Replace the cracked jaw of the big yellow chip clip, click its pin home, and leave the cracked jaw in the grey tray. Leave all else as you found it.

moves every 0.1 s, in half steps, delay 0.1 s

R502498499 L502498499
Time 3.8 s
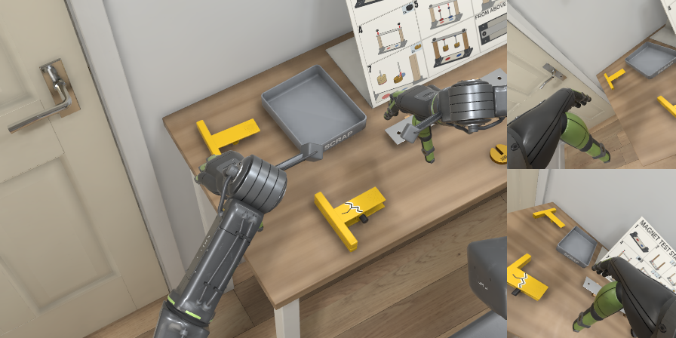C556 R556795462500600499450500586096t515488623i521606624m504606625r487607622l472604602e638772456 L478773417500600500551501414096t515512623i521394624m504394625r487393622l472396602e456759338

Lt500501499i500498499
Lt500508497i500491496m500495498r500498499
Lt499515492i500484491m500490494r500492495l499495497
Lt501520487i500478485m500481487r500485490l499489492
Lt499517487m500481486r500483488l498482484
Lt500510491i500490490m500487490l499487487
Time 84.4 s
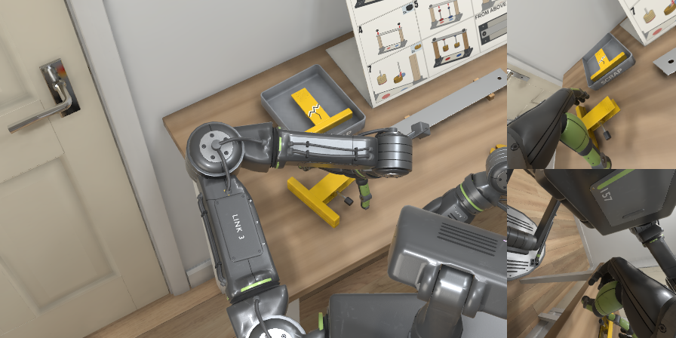C556 R556819419460588527435494424012t515528624i516567625m506543574r490540566l479539559e659776408 L523818452490599492566500424096t515520619i521387620m504387621r488387618l472389597e470758428

L499498498
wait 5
R497498497 L496500498
hold
hold
hold
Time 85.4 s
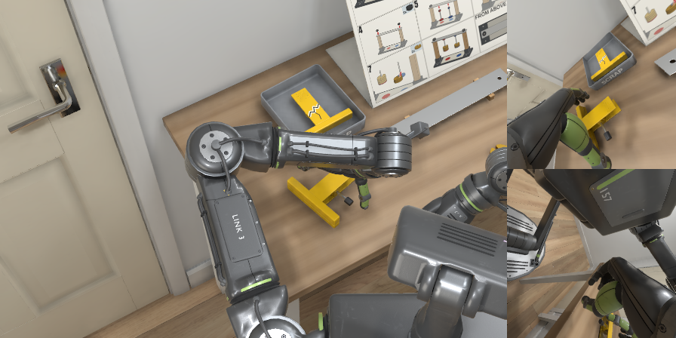C556 R555818419460588527435494424012t515528624i516567625m506543574r490540566l479539559e659776408 L522819452490599492565500424096t515520619i521387620m504387621r488387618l472389597e469758428

L497508500502498499500t500495503i500505503m500505503r500505503l500509506
L496520501e500498500
L496526501499498498500t500495503i500506503m500505503r500505503e506488498
L497524500t500495503i500506503m500506502r500505502e507482496
R499500498 L496524498502498499500t500494502m500506501r500505501l500501501e509488498
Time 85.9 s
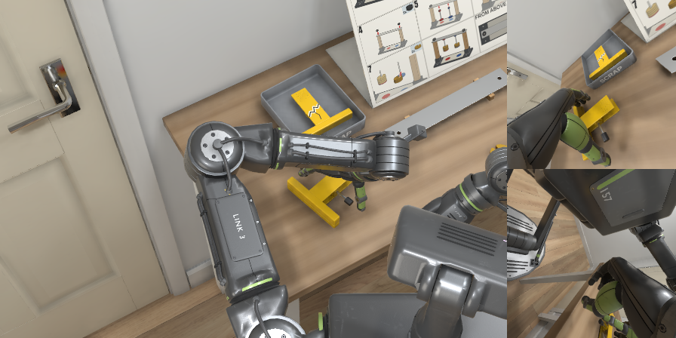C556 R555818419460588527435494424012t515528624i516567625m506543574r490540566l479539559e659776408 L522824453491599492566500425096t515514622i521393624m504393625r488393621l472397603e470756428

L497520497t500494502i500504501m500505500r500505500e507492499
L499512498i500503501m500505500r500505500l500497498
Li500507501m500505500r500505500l500497498
L499498498t500494500m500505500r500505500
Lt500495500m500505500r500505500
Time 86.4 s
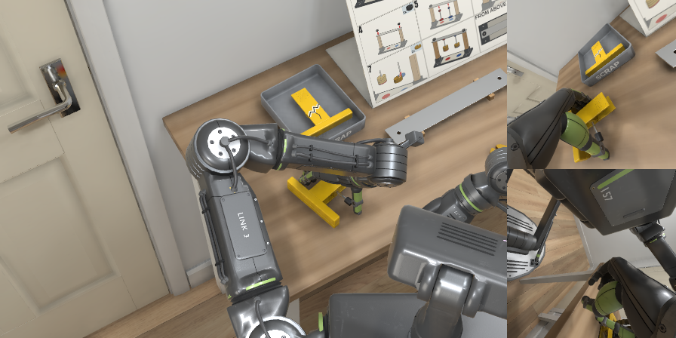C556 R555819419460588527435494424012t515528624i516567625m506543574r490540566l479539559e659776408 L522827453492599493567500426093t515508624i521401626m504401625r488400622l472397603e471756428

Lt500496500i500503499m500505500r500505500
Lt500495500i500503500m500505500r500505500
Lt500495500i500503500m500505500r500505500
Lt500495500i500505500m500505500r500505500
Lt500495500i501504500m500505500r500505500
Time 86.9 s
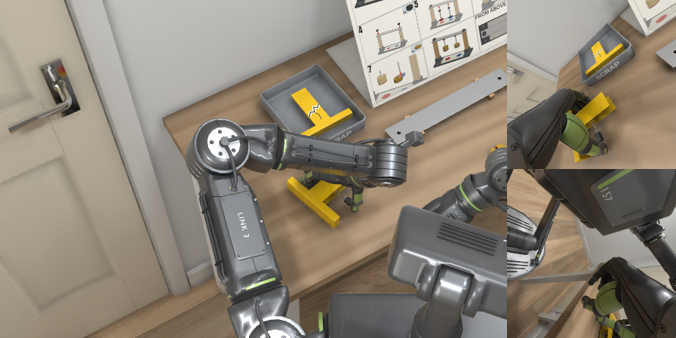C556 R555819419460588527435494424012t515528624i516567625m506543574r490540566l479539559e659776408 L522827453492599493567500426077t515499624i520407626m504408625r488408622l473398603e471756428

Lt500495500i501504500m500505500r500505500
Lt500495500i500504500m500505500r499505500
Lt500501500i500504500m499500500r499505500
Lt500498500i499500500m499500500r500503500l500501501
L499498498t500486500i500504500m500503500r500501500
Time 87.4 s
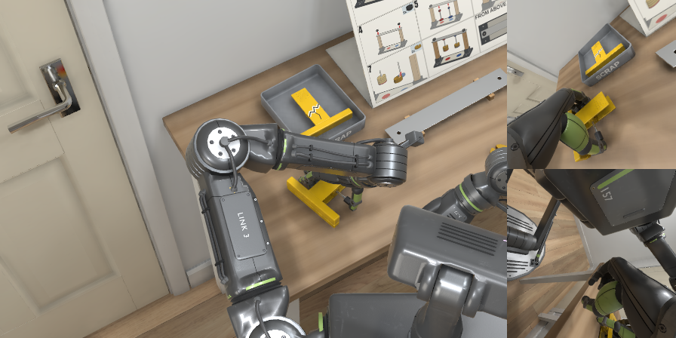C556 R555819419460588527435494424012t515528624i516567625m506543574r490540566l479539559e659776408 L522827453492599493567500426071t515498624i521412625m504412625r487416622l472397603e471756428

L496498501t501469498i500512500m500508499l500502501
L494496502t503456491i500522498m501513498
L493496504498500501500t503456490i499525498m500514498l499498499
L494496505t504460488i499530495m501519497r500504500
L494496505t504460487i498533494m501518497r500507499
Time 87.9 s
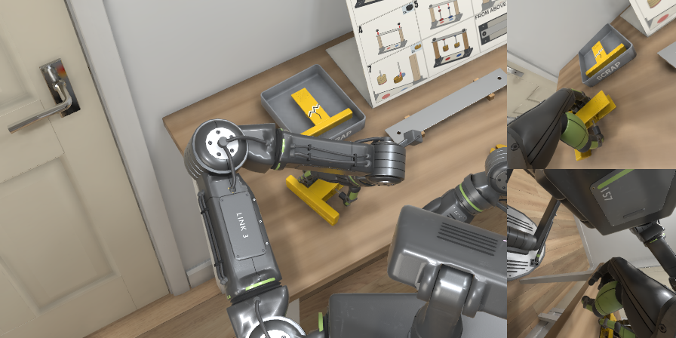C556 R555819419460588527435494424012t515528624i516567625m506543574r490540566l479539559e659776408 L521827454491599492567500426055t515484624i522412626m503416625r487416622l472398604e470756428

L494496502500502500500i498534494m501519497r501507499l500501501
L494496502t504463486i498532492m501518496r500506500
L494496502r500505500l500502501
Lt504462485m501518495r500505500l500503501
Lt504461484r500505500l500503501
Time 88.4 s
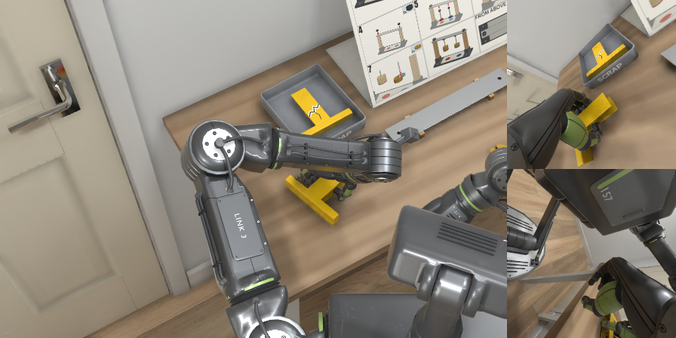C556 R555819419460588527435494424012t515528624i516567625m506543574r490540566l479539559e659776408 L519826455491599492566500425042t515479624i522420625m503423626r488425621l472400605e469756427

Ll500503502
Lt504460484r500504499l500503502
Lr500504499
Ll500502501
Lt502466488i499524494m501513496r500503500l500501500
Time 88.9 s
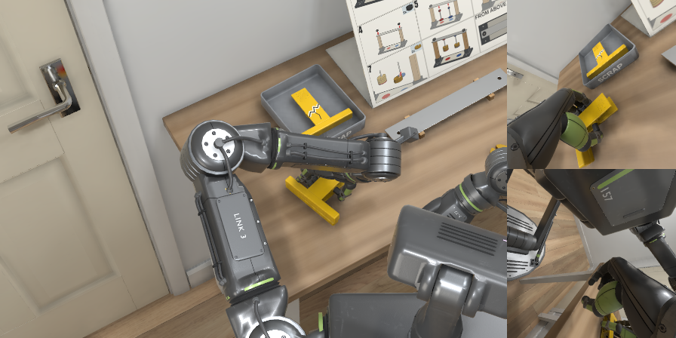C556 R555819419460588527435494424012t515528624i516567625m506543574r490540566l479539559e659776408 L519826455491599492566500425042t516480624i521421625m503424625r487427621l473407608e469756427

Lt500486497i500509499m501505499r500501500l500499500
Lt500501500i500499500m500499500r500499500l500498499
Lt500503500i500497500m500496500r500497500l500497499
Lt500504500i500495500m500494500r500495500l500495498
Lt500516500i499486500m501485500r500487500l500492496
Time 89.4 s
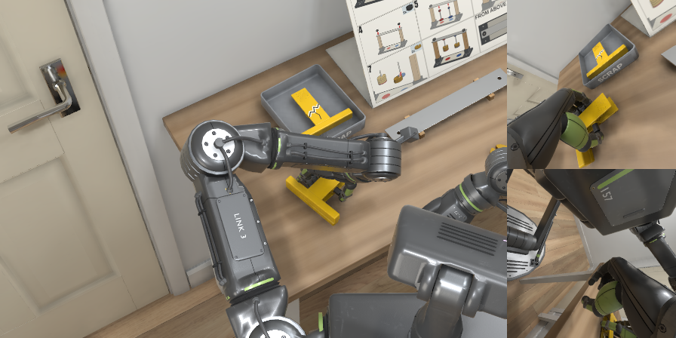C556 R555819419460588527435494424012t515528624i516567625m506543574r490540566l479539559e659776408 L519826455491599492566500425048t516483624i522418625m503422626r487425622l473404607e469756427

Lt499514500i499489500m501490500r500486500l499493496
Lt499509500i499497500m501495500r500490500l499498499
L499496498i500504500l500502501
L499482498t500499500l500504502
L500464497l500505503
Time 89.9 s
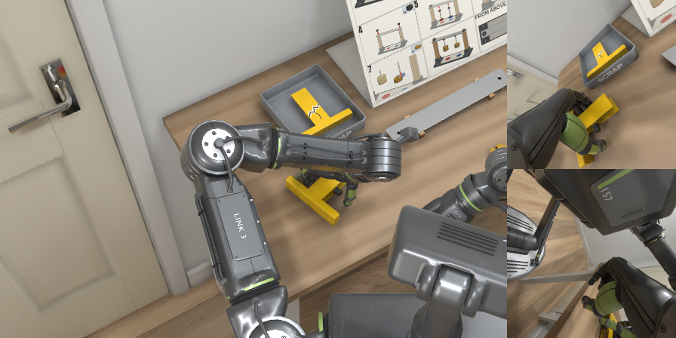C556 R555819419460588527435494424012t515528624i516567625m506543574r490540566l479539559e659776408 L519826455491599492566500425070t515496624i521411626m504411626r487411622l473401605e469755427

L499444493l500506503e501452479
L496432488l500505502e499438470
L494430479e493442467
L491436474e494444464
L491448476e495454468
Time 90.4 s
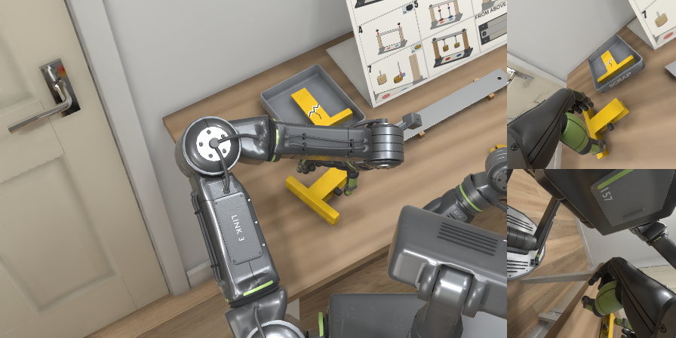C556 R555819419460588527435494424012t515528624i516567625m506543574r490540566l479539559e659776408 L519811452491599492566500425069t515495624i521411626m504412626r487411622l473410609e468741419

L493460482e495472478
L497478490
R499498498
hold
hold
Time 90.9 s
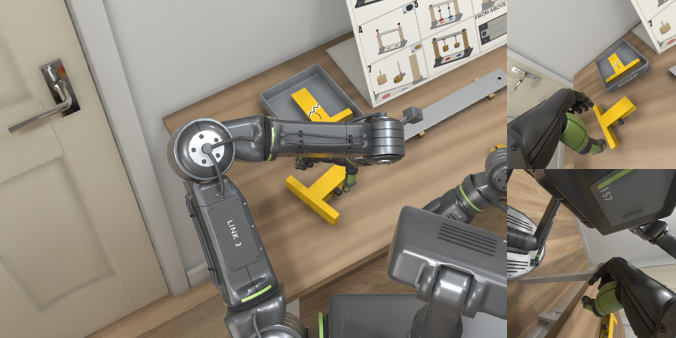C556 R555819419460588527435494424012t515528624i516567625m506543574r490540566l479539559e659776408 L518804449491599492566500425069t515495624i521411626m504412626r487411622l473410609e467737416

hold
hold
hold
hold
hold
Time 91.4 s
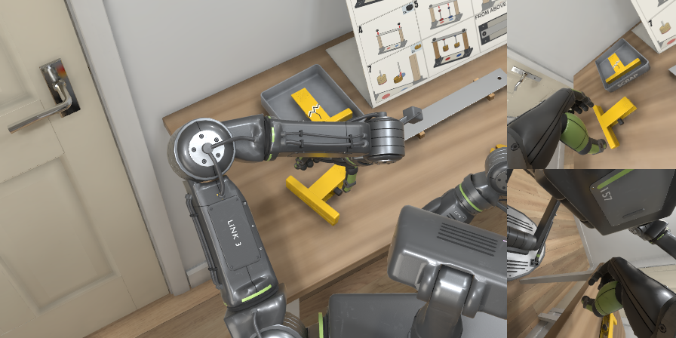C556 R555818419460588527435494424012t515528624i516567625m506543574r490540566l479539559e659776408 L518804449491599492566500425069t515495624i521411626m504412626r487411622l473410609e467737416

hold
hold
hold
hold
hold
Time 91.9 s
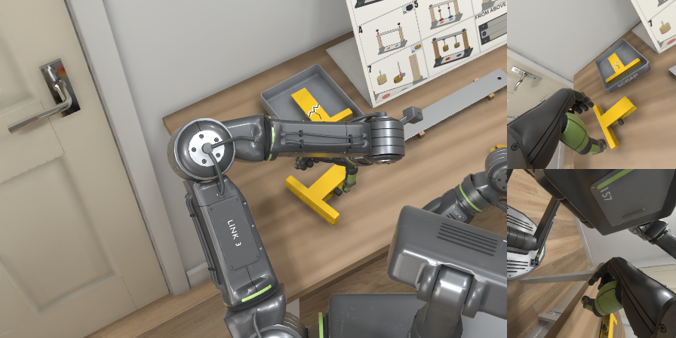C556 R555818419460588527435494424012t515528624i516567625m506543574r490540566l479539559e659776408 L518804449491599492566500425069t515495624i521411626m504412626r487411622l473410609e467737416

done
